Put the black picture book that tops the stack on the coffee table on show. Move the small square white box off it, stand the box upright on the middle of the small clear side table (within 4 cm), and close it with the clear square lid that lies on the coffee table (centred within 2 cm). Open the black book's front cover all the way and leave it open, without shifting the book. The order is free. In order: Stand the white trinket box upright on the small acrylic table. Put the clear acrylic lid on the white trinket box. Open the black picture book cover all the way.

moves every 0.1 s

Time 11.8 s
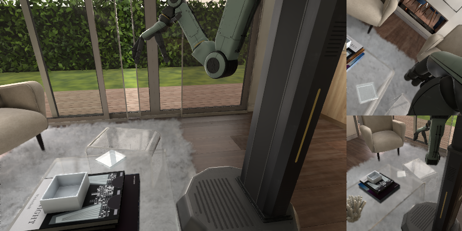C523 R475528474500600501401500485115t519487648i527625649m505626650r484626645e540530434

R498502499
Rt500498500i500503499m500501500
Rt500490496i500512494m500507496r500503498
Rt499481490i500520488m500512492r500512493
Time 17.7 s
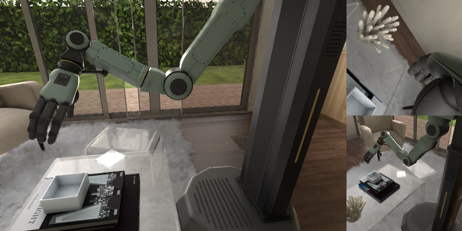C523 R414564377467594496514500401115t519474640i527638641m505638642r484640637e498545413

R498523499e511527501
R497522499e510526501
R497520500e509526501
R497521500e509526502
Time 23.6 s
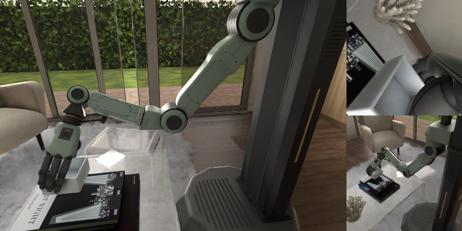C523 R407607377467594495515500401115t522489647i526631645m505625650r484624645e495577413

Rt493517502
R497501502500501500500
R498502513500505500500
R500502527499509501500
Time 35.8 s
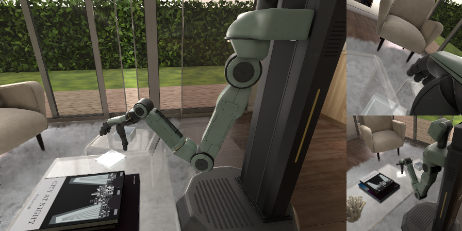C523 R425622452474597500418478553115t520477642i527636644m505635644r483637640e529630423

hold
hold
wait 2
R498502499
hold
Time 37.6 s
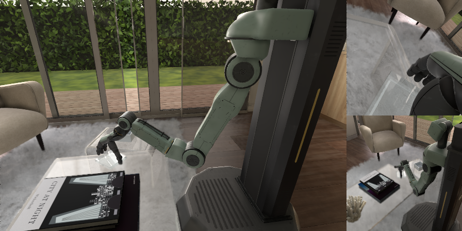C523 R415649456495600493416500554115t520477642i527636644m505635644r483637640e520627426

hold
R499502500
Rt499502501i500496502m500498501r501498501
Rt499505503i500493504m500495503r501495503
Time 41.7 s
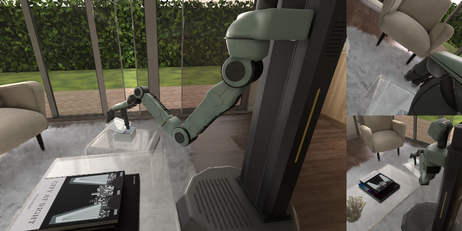C523 R415626512483598502406483530115t519488648i527623650m505621650r484621645e510615455

R498508549498493494500
R498509541497494494500
R498509536497494494500t499525504
R498509534498495495500
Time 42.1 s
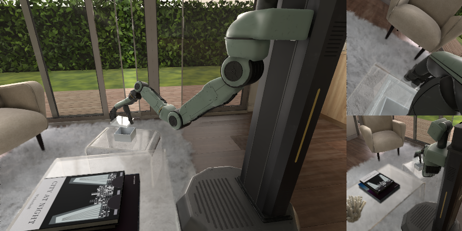C523 R415630531493600496402494520115t519488648i527623650m505621650r484621645e503601471

R497508530498496496500
R497508526497496496500
R497506518498497497500
R498503509
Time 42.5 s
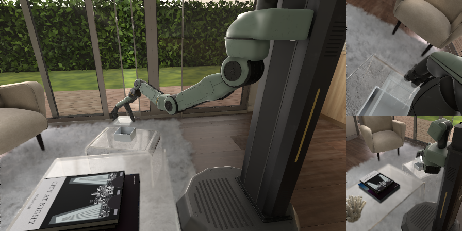C523 R415633542499600492401500513114t519489648i527623650m505621650r484621645e498587482

hold
hold
R497503500
R497514495503500501500
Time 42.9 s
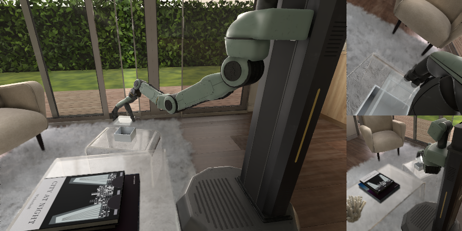C523 R415633542499600492401500514114t519489648i527623650m505621650r484621645e498587482

R496526490505500502500
R497529492504500502500
R498523499
R498517501
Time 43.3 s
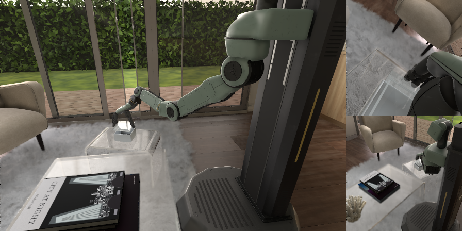C523 R415643539496600497401497513114t519489648i527623650m505621650r484621645e501594477

R498513501
R498508501
R499505501
R501503499
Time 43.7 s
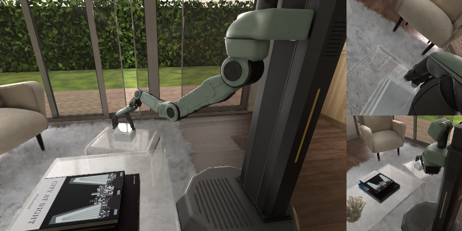C523 R415647538496600497401497513114t519489648i527623650m505621650r484621645e501595476

R502502497
R500503499498500499500
R498505502496500497500
R496505505496500497500
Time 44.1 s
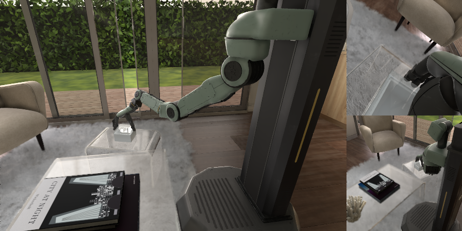C523 R415648537498600494401499513115t519489648i527623650m505621650r484621645e501594477

R496505505497500498500
hold
hold
R498504502t499518504i499492502m500495500
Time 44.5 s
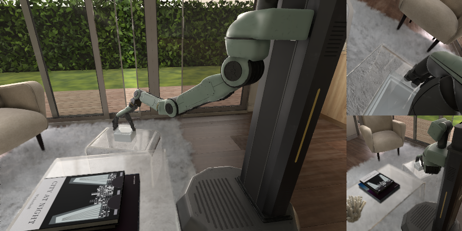C523 R415649538500600492401501513115t519489648i527623650m505621650r484621645e499590479

Rt500506502i500498501m500498500r500499500
Rt500501500i500501500m500501500r500501500
Rt500501500
R498504502t500501500i500501500m500501500r500501500
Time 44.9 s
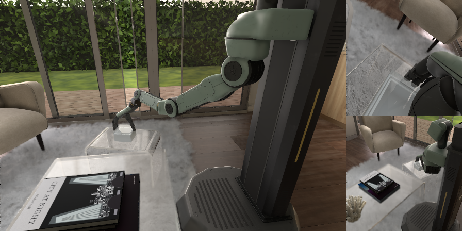C523 R415649538500600492401501513115t519487647i527624649m505623650r484622645e499590479

Rt500499500i500501500m500501500r500501500
Rt500498500i500503499m500503500r500503500
Rt500493497i500511495m500507498r500508498
Rt500493496i500510494m500508496r500509496
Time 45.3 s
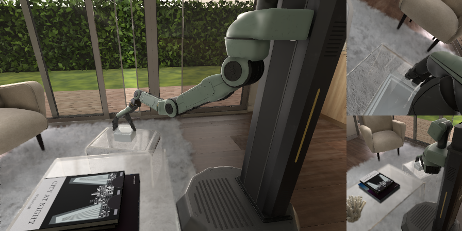C523 R415649538500600492401501513115t519483646i527629648m505626650r484626645e499590479

Rt500495497i500507496
Rt500499499i500500499
Ri500497501r500501500
Ri500497501
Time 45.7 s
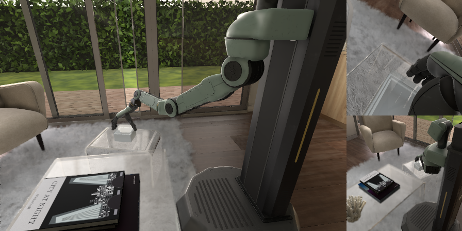C523 R415649538500600492401501513115t519480644i527633645m505632646r484633642e499590479

Rt500501500
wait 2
R497501502
R497495502e508502499
R498488502e508494499
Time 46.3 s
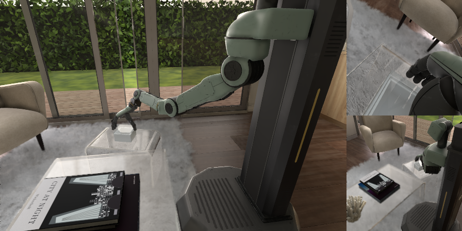C523 R415648538500600492401501513115t519480644i527632645m505632646r484633642e499589479

R498482502e509488499
R498478502e509487500
R498478502e508488500
R498480502e509488500
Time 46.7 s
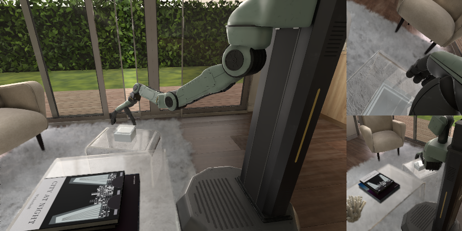C523 R415637538500600492401501513115t519480644i527632645m505632646r484633642e499580479

R498483502e509488500
R497484502e509488500
R497483502e509488500
R497482502e509488500
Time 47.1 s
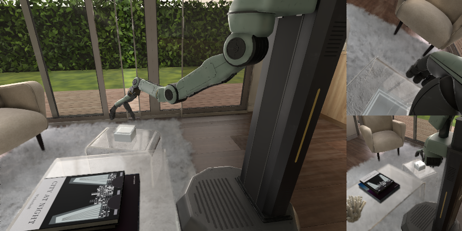C523 R415630538500600492401501513115t519480644i527632645m505632646r484633642e499571479

R498482502e509489500
R498483502e510489499
R498486502e510488500
R497493502e510493500
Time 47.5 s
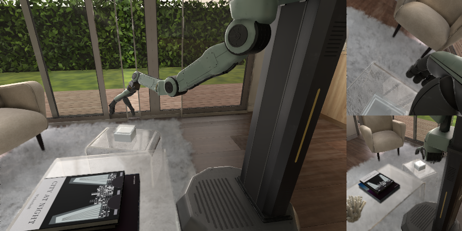C523 R415620538500600492401501513115t519480644i527632645m505632646r484633642e499562479

hold
hold
hold
hold
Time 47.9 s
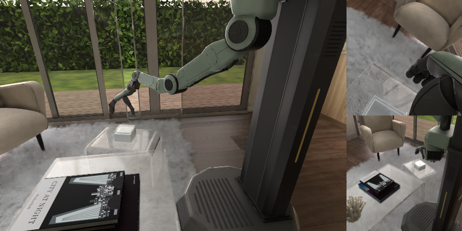C523 R415620538500600492401501513115t519480644i527632645m505632646r484633642e498560479

hold
R499501487502497500500t500504502i500498502m500498502r500497502
R500500471504493501500t500507503i500495503m500494503r500493503
R500501459506490501500t500510504i500491504m500491503r500490503
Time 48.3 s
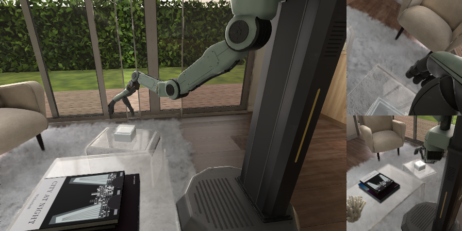C523 R415619534500600494401500510115t519482645i527631646m505631647r484631643e501567474

R500500456507489501500t500510503i500489503m500489502r500489502
R500500451507488502500t500509502i500489502m500489501r500490501
R500499443507485502500t500507500i500491500m500490500r500490500
R501499436508483501500t500503500i500492500m500490500r500490500
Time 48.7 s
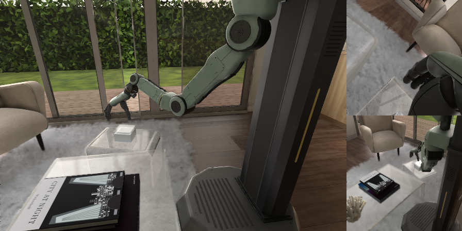C523 R416617510496600507401496489101t519496649i527615650m505616650r484616646e507582458

R501500434509483501500t500503500i500492500m500490500r500490500
R502500434509482502500t500505500i500491500m500489500r500490500
R502499434508481502500t500508500i500490500m500489500r500489500
R501499434507481501500t500510500i500489500m500489500r500489500
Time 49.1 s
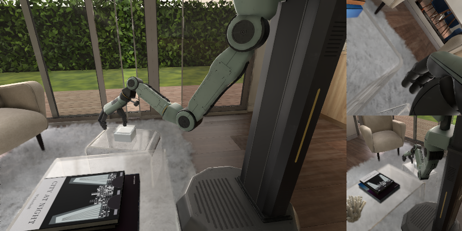C523 R417616481489597520407497462082t520502649i527604650m505602650r484602645e514592442

R501500434507481500500t500510500i500489500m500490500r500489500
R502500434507481500500t500511500i500495500m500495500r500495500
R502499435507481500500t500511500i500495500m500496500r500496500
R501499435507480500500t500505500i500499500m500499500
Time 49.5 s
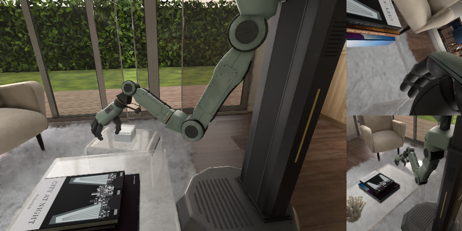C523 R419615453481594527422502438060t520515649i527594650m505593650r484593646e519596431

R501500435506479500500t500509499i500492499m500495499
R502500435506479499500t500501500i500498500m500499500
R501499435506479498500t500503500i500499500
R501500435506479498500t500508499i500497500m500498500
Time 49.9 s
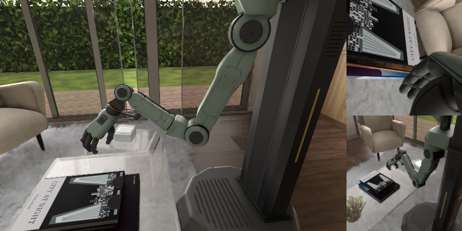C523 R420613424472591530445511417052t519520649i527590650m505590650r484591646e520597422

R501500435506478498500t500501500i500501500m500501500
R501499435506478498500t500499500i500501500m500501500
R501499435506479497500
R501500435506479497500
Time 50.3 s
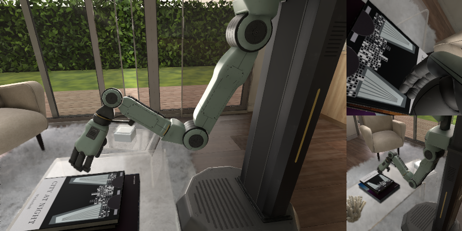C523 R421612396465589530475522406050t519522648i527590650m505591650r484591646e515596413

R501500435506478497500
R501500436506479497500
R501502438505481498500
R501506442504485498500
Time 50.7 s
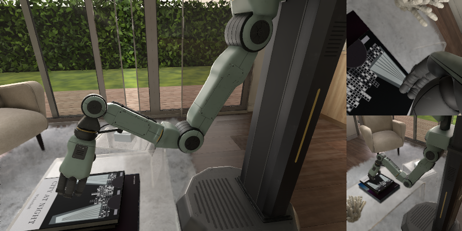C523 R422611371460587528502532405050t519521648i527590650m505591650r484591646e508591402

R502512453502491499500
R502516464500496500500
R502516474
R501512482
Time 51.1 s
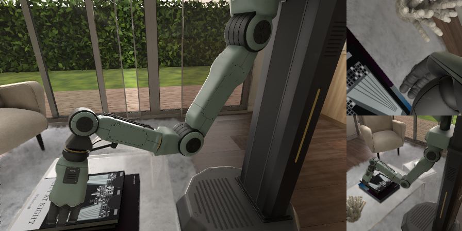C523 R424617351458587527514535407050t519521648i527591650m505591650r484591646e507590395

R500508491
hold
hold
hold
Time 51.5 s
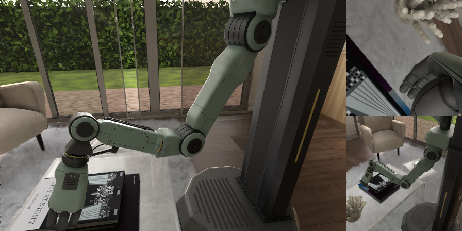C523 R424618348458587526514534407050t519521648i527591650m505591650r484591646e508590395

R497514500
R497526501
R498528502
R498522504
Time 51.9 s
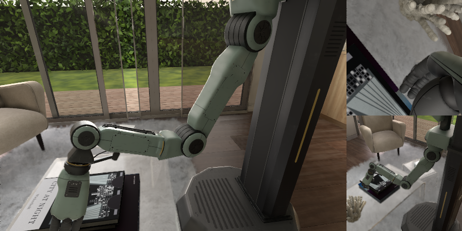C523 R424626349458587526514534407050t519521648i527591650m505591650r484591646e510591396

R497514506
R497508507
R497502506
R498499504
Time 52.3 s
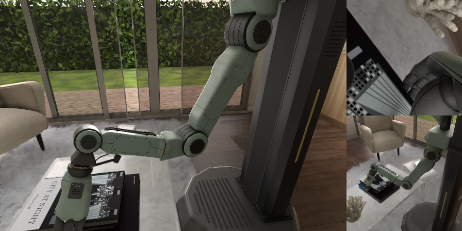C523 R423629352458587526514534407051t519521648i527593650m505591650r484591646e511592397

R498497503
R498494502i500496500m500499500
R497491501
R497489501i500494500m500498500
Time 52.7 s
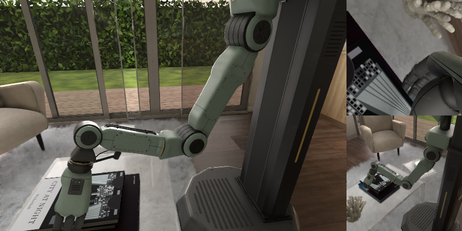C523 R424627353458587526514534407053t519521648i527595650m505592650r484591646e510592397

R497486502i500493500m500498500
R498484502i500492499
R498481503i500491499
R497477506i500491499
